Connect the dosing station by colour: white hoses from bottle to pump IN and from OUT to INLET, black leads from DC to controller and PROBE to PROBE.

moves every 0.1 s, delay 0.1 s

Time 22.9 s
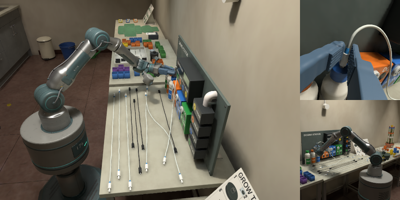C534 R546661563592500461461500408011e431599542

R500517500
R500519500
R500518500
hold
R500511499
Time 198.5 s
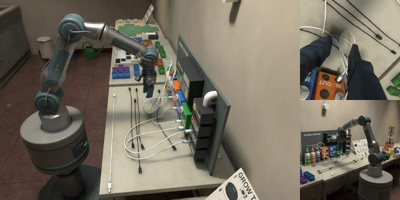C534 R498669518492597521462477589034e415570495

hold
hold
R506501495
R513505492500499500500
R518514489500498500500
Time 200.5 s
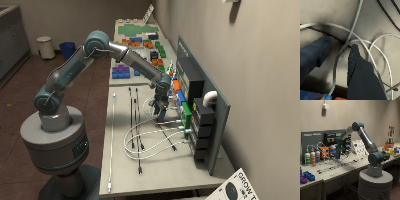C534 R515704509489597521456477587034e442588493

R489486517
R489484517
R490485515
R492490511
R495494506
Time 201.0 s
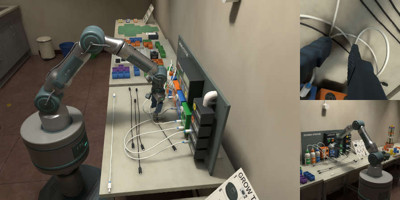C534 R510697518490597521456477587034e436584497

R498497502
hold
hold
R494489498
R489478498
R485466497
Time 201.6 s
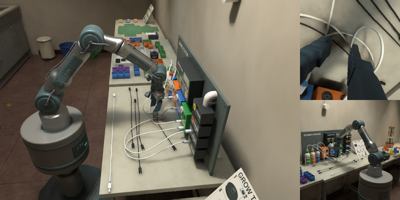C534 R509695519489597521456477587034e434582497

R481461497
R480458497
R481460497
R485468497
R489477498
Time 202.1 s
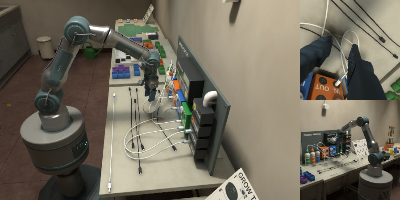C534 R500675518490597521456477587034e420572495

R494487499
hold
R499498499
hold
hold
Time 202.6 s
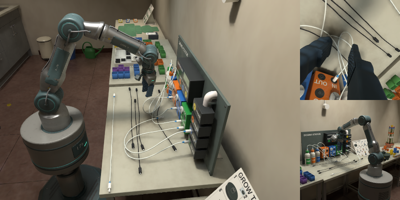C534 R497669518489597521456477587034e416570495

hold
R506501496
R513505492500499500500
R519514490
R522522489
R522530488
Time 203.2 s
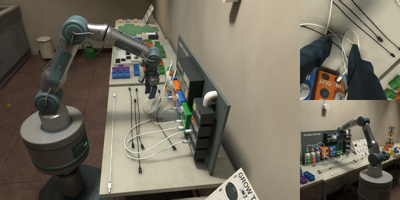C534 R502672515489597521455477586034e421573494

R521535488500499499500
R519537490
R515538492500499499500
R508535496
R503530499
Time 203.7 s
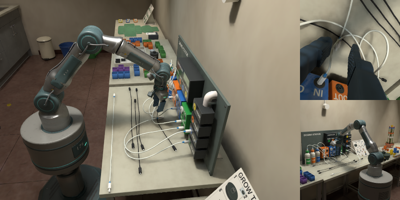C534 R514692509488597521454476586034e437584493

R500523501
R499517501
R498508500
hold
hold
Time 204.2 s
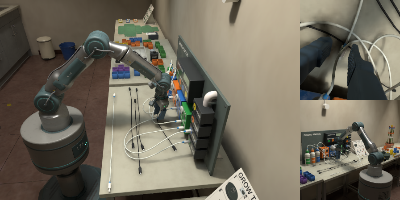C534 R514704510489597521454477586034e442589493

hold
R505504503500503500484
R510509507501506500500
R513513509501507500500
R512513508500507500500
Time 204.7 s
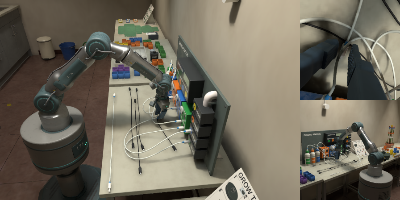C534 R517706511490597521458476587018e444591494

R508511506500505500500
R503509504
R500508503
R497508501
R491504498
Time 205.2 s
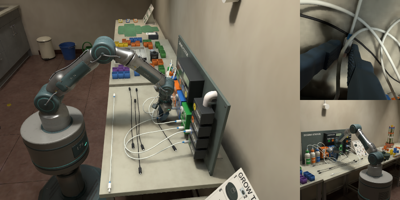C534 R521713514491597522464476590018e448596495

R486500494
R483498492
R484498493
R490499495
hold
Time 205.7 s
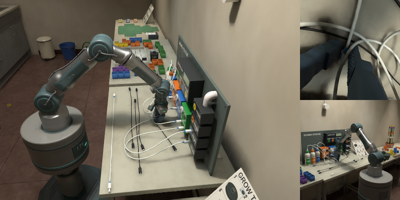C534 R515714512491597522464476590018e445592494

R499499499
hold
hold
hold
R499497499
R499491498
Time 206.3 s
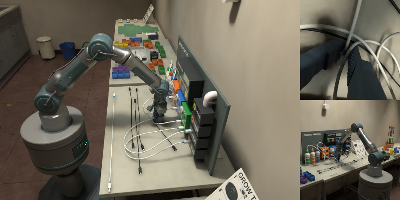C534 R514714512491597522464476590018e445592494

R500485497500500500516
R500481496
R500480496
R500481497
R500485498
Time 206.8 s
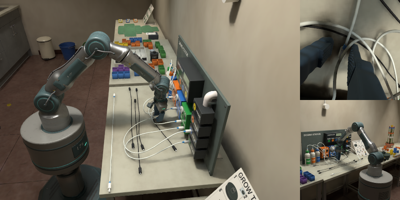C534 R514707510491597522464476590034e442589493

R499491499
hold
hold
hold
R497495506
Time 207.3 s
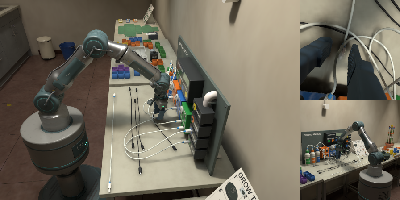C534 R514703510491597522464476590034e441588493

R494490512
R491486517
R490484518
R491486516
R493489512
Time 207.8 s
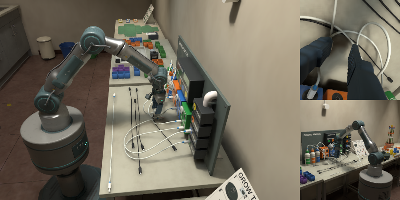C534 R511698518491597522464476590034e437584496

R496494506
R498497502
hold
hold
R495489498
R489478498
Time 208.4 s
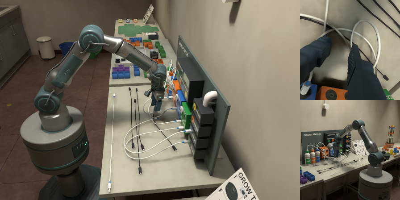C534 R510696521491597522464476590034e435583497

R484466497
R481460497
R481458496
R482461497
R485468497
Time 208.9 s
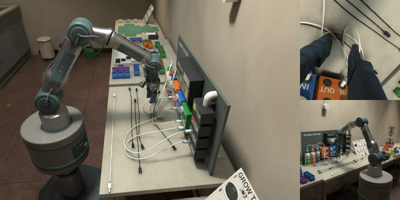C534 R503679520491597522464476590034e423574496

R488476498
R493487499
hold
hold
R499499499
